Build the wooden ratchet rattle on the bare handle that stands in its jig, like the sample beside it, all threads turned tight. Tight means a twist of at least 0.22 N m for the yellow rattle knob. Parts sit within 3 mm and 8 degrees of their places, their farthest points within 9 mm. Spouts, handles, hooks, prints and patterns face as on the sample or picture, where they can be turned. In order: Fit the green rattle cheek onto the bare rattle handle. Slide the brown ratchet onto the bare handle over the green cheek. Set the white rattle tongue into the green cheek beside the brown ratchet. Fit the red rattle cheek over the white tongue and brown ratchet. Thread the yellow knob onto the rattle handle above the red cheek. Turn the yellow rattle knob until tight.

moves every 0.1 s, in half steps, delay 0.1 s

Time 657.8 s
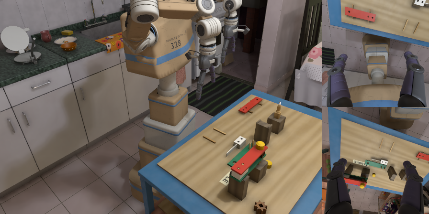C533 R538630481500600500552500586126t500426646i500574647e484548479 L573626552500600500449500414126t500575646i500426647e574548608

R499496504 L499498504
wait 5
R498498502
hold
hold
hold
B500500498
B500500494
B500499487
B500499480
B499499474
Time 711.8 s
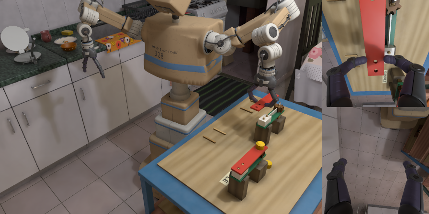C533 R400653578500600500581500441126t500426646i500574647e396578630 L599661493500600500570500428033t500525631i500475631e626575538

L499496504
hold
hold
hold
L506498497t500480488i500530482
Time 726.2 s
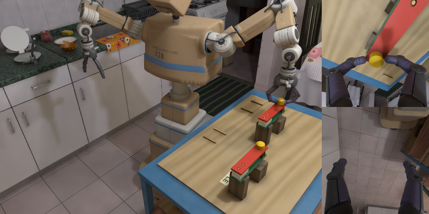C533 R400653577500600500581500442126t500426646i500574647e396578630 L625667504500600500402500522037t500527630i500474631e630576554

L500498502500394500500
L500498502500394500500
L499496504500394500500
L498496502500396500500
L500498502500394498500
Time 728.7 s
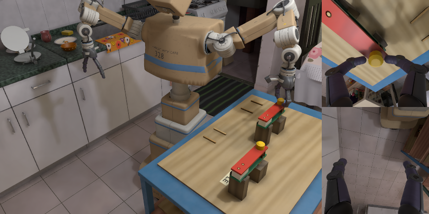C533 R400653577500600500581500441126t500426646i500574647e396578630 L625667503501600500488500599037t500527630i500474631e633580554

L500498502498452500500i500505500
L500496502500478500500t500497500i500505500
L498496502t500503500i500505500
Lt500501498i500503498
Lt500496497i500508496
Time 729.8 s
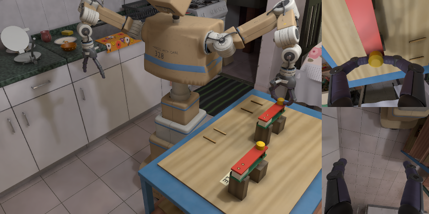C533 R400653577500600500581500442126t500426646i500574647e396578630 L625667503501600500449500586023t500521629i500481630e633581554

L500496502
hold
L500496502500522500500
L498496502500564500500
L498496502500594500500
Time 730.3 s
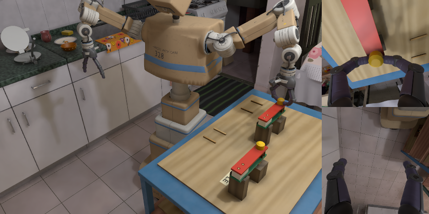C533 R400653577500600500581500441126t500426646i500574647e396578630 L625667503501600500461500592023t500521630i500481630e633581554

L501496504500604500500
L499496504500606500500
L499496504500604500500
L498496502500606500500
L500496502500606500500
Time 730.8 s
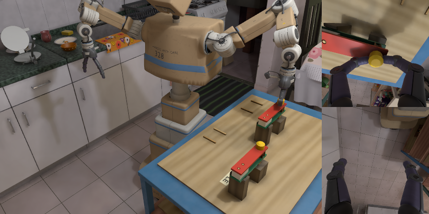C533 R400653577500600500581500442126t500426646i500574647e396578630 L625667503501600500554500584023t500521630i500481630e632578555

L500496502500606500500
L501496504502604500500e501504496
L501496504500606498500
L500496502500606500500
L500498502500606500500
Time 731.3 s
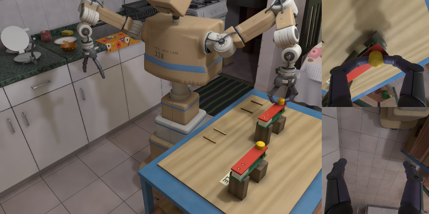C533 R400653577500600500581500441126t500426646i500574647e396578630 L625667503500600500600500501023t500521630i500481630e631577555

L500498502500606498500e504504497
L503496504500604498500
L502496502500604500500e500500498
L502498502500604500500
L500498502500606500500e500498498
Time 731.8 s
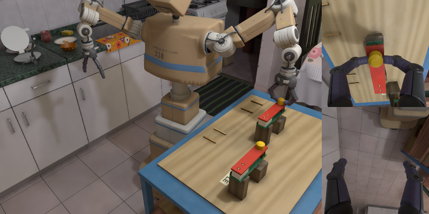C533 R400653577500600500581500442126t500426646i500574647e396578630 L625667503500600500554500416023t500521630i500481630e630576554

L500496502500604498500e506508499
L500496500500604500500
L500498500500604500500
L500498500498604500500i500516492
L500496500498604500500e504508501
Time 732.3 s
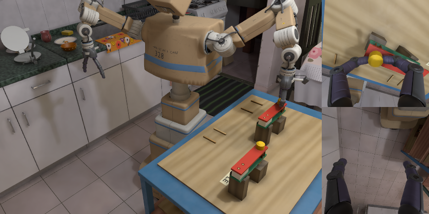C533 R400653578500600500581500442126t500426646i500574647e396578630 L625667504501600500459501409023t500521630i500481630e630576554

L500496502500604500500
L500496500500606500500
L500496500500604500500
L500496502500606500500e495494497
L500496502500606500500
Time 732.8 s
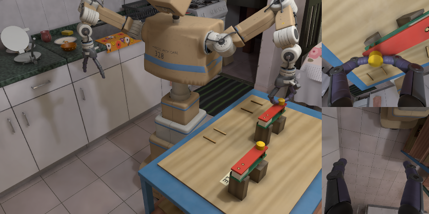C533 R400653577500600500581500441126t500426646i500574647e396578630 L625667503501600500401501484023t500521630i500481630e630575554

L500496502500590500500t500496498i500508496
L498496502500562500500t500500501i500501500
L498496502500536500500t500502500i500498500
Lt500504500i500496500
Lt500507500i500494499
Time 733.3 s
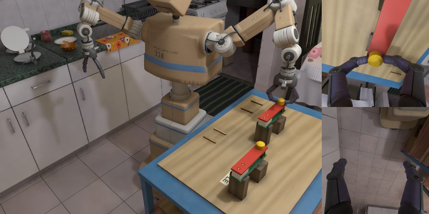C533 R400653577500600500581500442126t500426646i500574647e396578630 L625667503501600500410501543027t500522630i500479631e628573554

L500498502t500505500i500494499
Lt500502500i500496500
Li500499500
L501496504500476500500
L501496504500434500500
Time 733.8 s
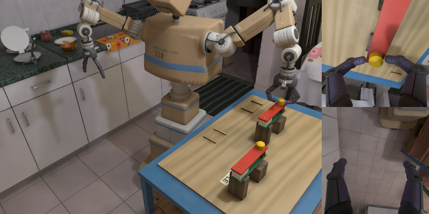C533 R400653577500600500581500442126t500426646i500574647e396578630 L625667503501600500409501541037t500527630i500473630e628573554

L498498502500406500500
L498498502498396500500
L500498502498396500500
L500496502500394500500
L501496504500394500500
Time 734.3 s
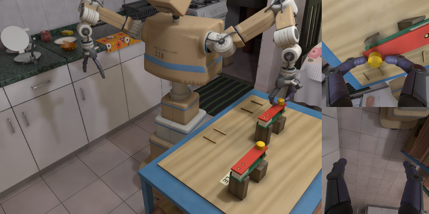C533 R400653577500600500581500441126t500426646i500574647e396578630 L625667503501600500411500455037t500527630i500474630e630576554

L498498502500394500500
L498498502500394500500
L500496502498396500500e510516500
L501496504498394500500
L501498504500394500500
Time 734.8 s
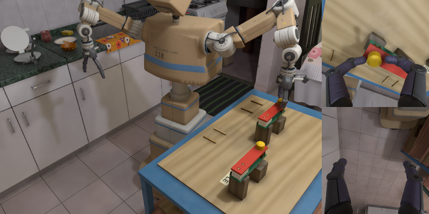C533 R400653577500600500581500442126t500426646i500574647e396578630 L625667503500600499489499401037t500527630i500474630e632579554

L498498502500394500500
L498498502500394500500
L500496502500396500500e495492497
L500496502500396500500
L501496504500396500500
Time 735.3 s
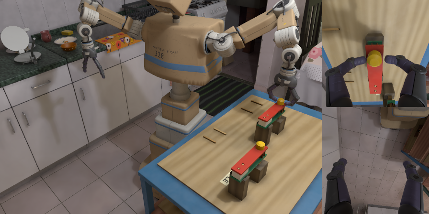C533 R400653577500600500581500441126t500426646i500574647e396578630 L625667503501600500578500437037t500527630i500474630e633580554

L500498502500396500500
L500498502500396500500e496496499
L498496502498396500500
L499496504498396500500
L501496504500394500500
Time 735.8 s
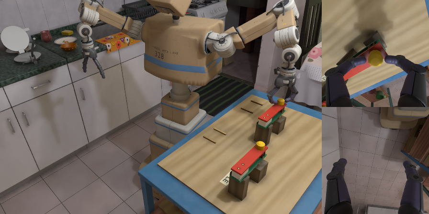C533 R400653577500600500581500441126t500426646i500574647e396578630 L625667503500600500595500530037t500527630i500474630e633581555

L500498502500394500500e501500494
L500498502500394500500e493486495
L500498502500394500500
L498496502498396500500
L498496502498412500500t500494500i500505500
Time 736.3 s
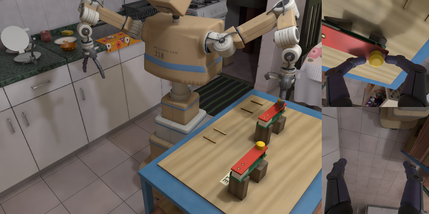C533 R400653577500600500581500442126t500426646i500574647e396578630 L625667503501600500526500596037t500527630i500474630e633580554

L501498504500438500500
L501498504500466500500i500505500
Lt500501500i500505500
Lt500503500i500501500
L500496502500500500500t500499498i500505497
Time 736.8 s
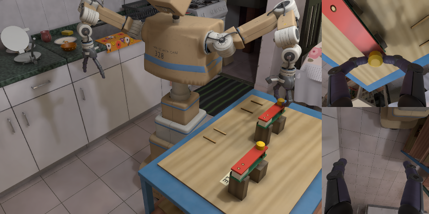C533 R400653577500600500581500441126t500426646i500574647e396578630 L625667503501600500486500599028t500523630i500479631e634582555

Lt500493497i500510495
Lt500491496i500514493
L498498502500524500500
L498496502500566500500t500490496i500514494
L501496504500596500500
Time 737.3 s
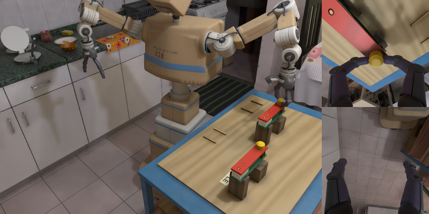C533 R400653577500600500581500442126t500426646i500574647e396578630 L625667503501600500500500600024t500522629i500481629e634582554

L500496502500604500500i500514494
L500496502500606500500
L500496502500604500500
L501498504500604500500
L501498504500608500500
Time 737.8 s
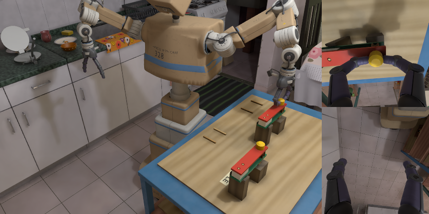C533 R400653577500600500581500441126t500426646i500574647e396578630 L625667503501600500582500557024t500522630i500481630e632579554

L500496502500606500500
L500498502500604500500
L500498502500606500500e500500498
L500498502500606498500e504506497
L500498502500604498500
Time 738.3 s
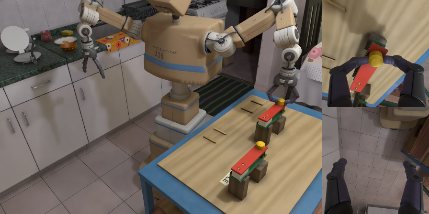C533 R400653577500600500581500442126t500426646i500574647e396578630 L625667503500600500592500461024t500522630i500481630e631576554

L500498502500604500500
L502498502500606500500e497498496
L502498502500608500500e506510499
L500498502500606500500
L500498500500606500500
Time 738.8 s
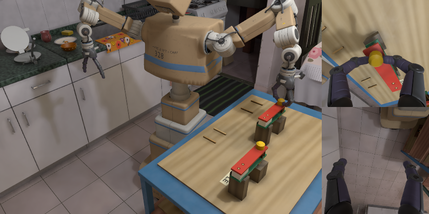C533 R400653578500600500581500441126t500426646i500574647e396578630 L625667504500600500519500402024t500521630i500481630e631577554

L500498500500606498500
L500498502500604500500e504506501
L500498502500606500500e509512503
L500498502500606500500
L500498502500606500500
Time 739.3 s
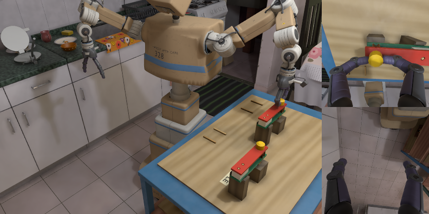C533 R400653577500600500581500442126t500426646i500574647e396578630 L625667504501600500427501431024t500521630i500481630e631577554

L500498502500604500500
L500496502500606500500
L498496502500606502500
L498498502500592502500t500495498i500508497
L500498502500562500500t500500499i500501500
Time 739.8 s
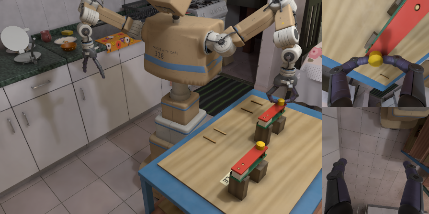C533 R400653577500600500581500442126t500426646i500574647e396578630 L625667503501600500402500521024t500521629i500481630e628573554

L500498502500536500500t500502500i500498500
Lt500504500i500496500
Lt500505501i500494500
Lt500505500
L499496504t500502500
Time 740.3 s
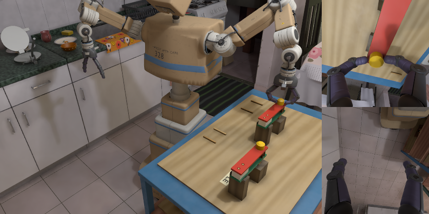C533 R400653577500600500581500442126t500426646i500574647e396578630 L625668503500600500410500543034t500526630i500476630e627572553

hold
L500496502500476500500t500499500
L500496502498434500500e508512501
L500498502498406500500
L500498502500396500500
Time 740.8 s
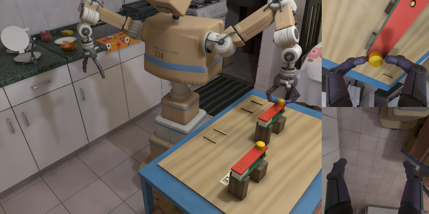C533 R400653577500600500581500442126t500426646i500574647e396578630 L625667503500600500401500512037t500527630i500474631e628573554

L500498502500394500500
L498496502500394498500
L499496504500394500500
L501498504500394500500
L500498502500396500500
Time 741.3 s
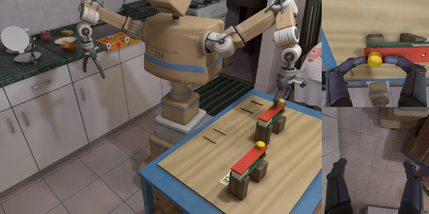C533 R400653577500600500581500441126t500426646i500574647e396578630 L625667503500600500436500424037t500527630i500474631e630576554

L498496502500394500500e510516498
L501496504500394500500
L500498502500394498500
L498498502500396498500
L498496502498396500500
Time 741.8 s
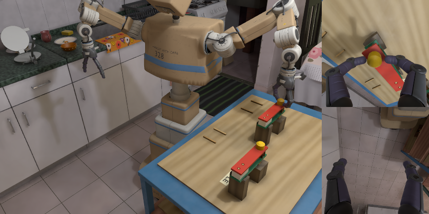C533 R400653577500600500581500441126t500426646i500574647e396578630 L625668503501600500530500404037t500527630i500474631e633580554

L500496502498396500500
L501498504500394500500e495492497
L500498502500394500500
L500496502500396500500
L498496502498396500500
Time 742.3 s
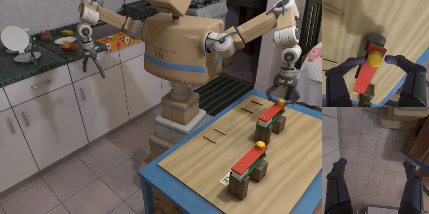C533 R400653577500600500581500442126t500426646i500574647e396578630 L625668503501600500596499472037t500527630i500474631e633580554

L501498504498394500500e498496500
L500498502500394500500
L500496502500396500500
L498496502498396500500
L501498504498394500500e502504500
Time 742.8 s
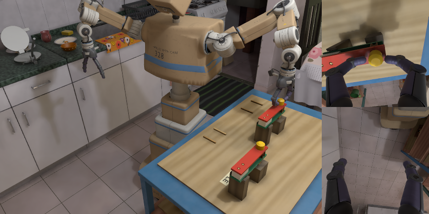C533 R400653577500600500581500442126t500426646i500574647e396578630 L625667503501600500576499564037t500527630i500474631e633581554

L501498504500392500500e491488497
L500496502500394500500
L498496502498412500500t500495500i500505500
L498496502498436500500
L501498504500464500500i500505500
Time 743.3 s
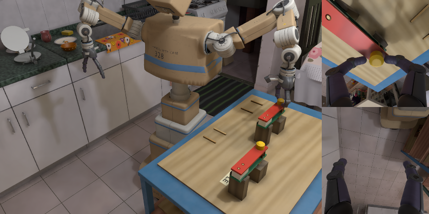C533 R400653577500600500581500441126t500426646i500574647e396578630 L625667503501600500496500600033t500525630i500475631e633581554

Lt500498500i500505500
L500498502500498500500t500503500i500505500
Lt500501500i500502499
Lt500497498i500507496
Lt500491496i500511494
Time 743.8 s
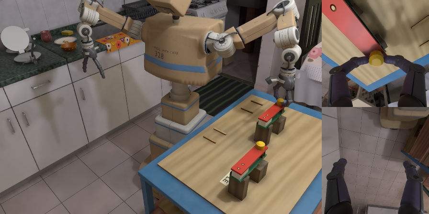C533 R400653577500600500581500441126t500426646i500574647e396578630 L625668503501600500486500599027t500525630i500480630e633581554

L498496502500524500500t500490496i500513494
L498496502500566500500t500489496i500514494
L498496502500596500500
L501494504500604500500
L501496504500606500500
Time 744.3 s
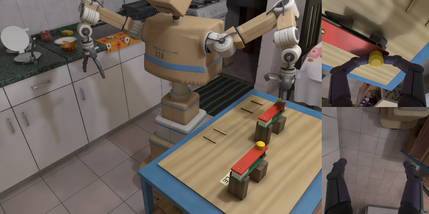C533 R400653577500600500581500442126t500426646i500574647e396578630 L625668503501600500537500593023t500521629i500482630e633580554

L498496502500604500500
L498496502500604500500
L501496504500606500500
L501496504500608500500
L501496504500606500500
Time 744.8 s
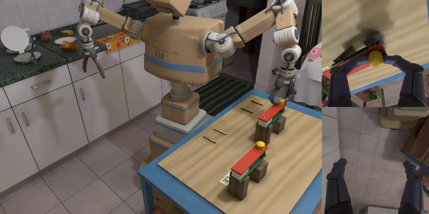C533 R400653577500600500581500441126t500426646i500574647e396578630 L625668503501600500598499520022t500521630i500482630e631577554

L500496502500604500500e504504497
L500496502500606500500
L502496502500604500500
L500496502500606498500
L500496502500606498500e502504498
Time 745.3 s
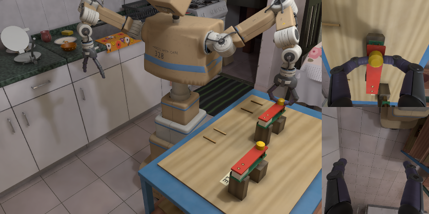C533 R400653577500600500581500442126t500426646i500574647e396578630 L625668503500600500577500437022t500521630i500481630e630576554

L502496502500606500500e508510499
L502496502500606500500
L500496502500606500500
L500496500500604500500e498500498
L500496500500604500500e506510501
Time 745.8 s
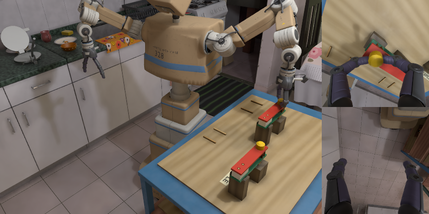C533 R400653577500600500581500442126t500426646i500574647e396578630 L625668504501600500479501402022t500521630i500482630e630575554

L500496500498606500500
L500496500500606500500
L500496500500608500500
L500496500500606500500e506508501
L500496502500604500500
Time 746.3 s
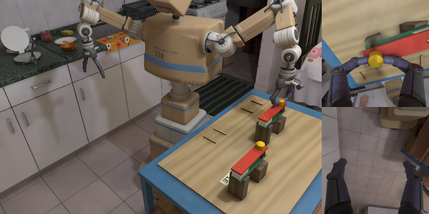C533 R400653577500600500581500442126t500426646i500574647e396578630 L625668504501600500407501464022t500521630i500482630e629575554

L500496500500604500500
L498496502500590500500t500495498i500508497
L498496502500566500500t500499500i500501500
L498496502500536500500t500502500i500498500
L498496502500514500500t500505500i500496500
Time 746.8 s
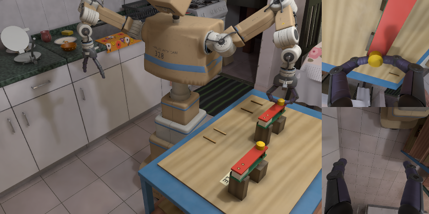C533 R400653577500600500581500441126t500426646i500574647e396578630 L625668503501600500408501540024t500521630i500480631e629574554

Lt500507501i500494499
Lt500505500i500494499
L500498502500500500500t500502500i500496500
hold
L501498504500476500500e506510501
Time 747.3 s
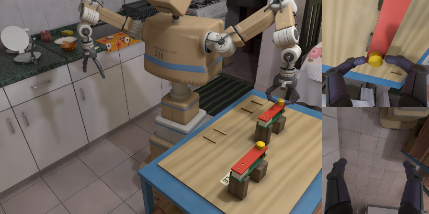C533 R400653577500600500581500442126t500426646i500574647e396578630 L625668503501600500410501543037t500528630i500474630e629574554

L501496504500434500500
L500496502498404500500
L498498502498394500500
L499498504500394500500
L500496502500396500500
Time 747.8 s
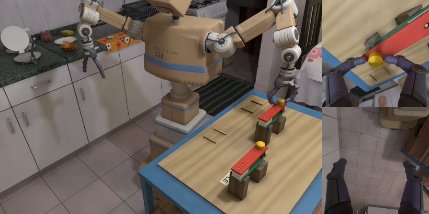C533 R400653577500600500581500441126t500426646i500574647e396578630 L625668503501600500404501472037t500527630i500473630e631577554

L500496502500394500500
L500498502498396500500
L501498504498394500500
L499498504500394500500
L498496502500396500500e509516495
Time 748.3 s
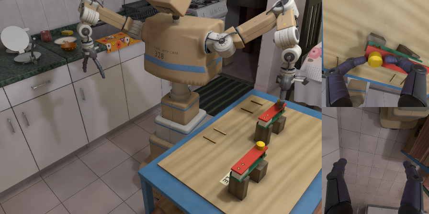C533 R400653577500600500581500442126t500426646i500574647e396578630 L625668503501600500471500404037t500527630i500473630e632580555

L500496502500394500500e506508497
L500498502500396500500e495492497
L498498502500396500500
L499496504500392500500
L500496502498394500500
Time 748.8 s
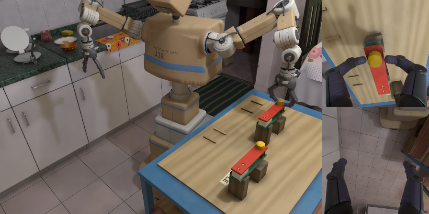C533 R400653577500600500581500442126t500426646i500574647e396578630 L625668503500600500565500424037t500527630i500473630e633581554

L500496502498396500500e498496498
L500498502500396500500e493488497
L501498504500394500500
L500496502500396500500
L500496502500394500500
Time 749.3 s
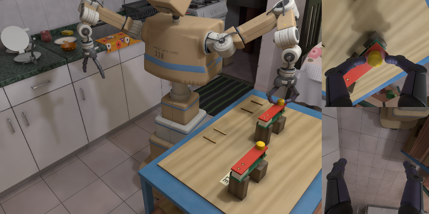C533 R400653577500600500581500441126t500426646i500574647e396578630 L625668503501600500599499513037t500527630i500473630e633581554

L498498502498392500500e496492499
L498498502498396500500
L501496504500394500500
L500496502500396500500
L501496504500394500500e500500500
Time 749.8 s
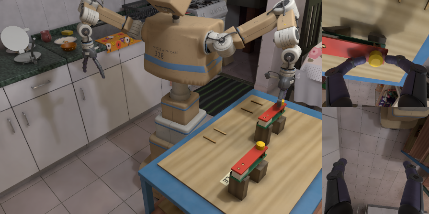C533 R400653577500600500581500442126t500426646i500574647e396578630 L625668503501600500542500591037t500527630i500473630e633581554

L498498502498410500500t500493500i500505500e492488499
L498498502498436500500
L501496504500464500500i500505500
Lt500502500i500505500
Li500502500
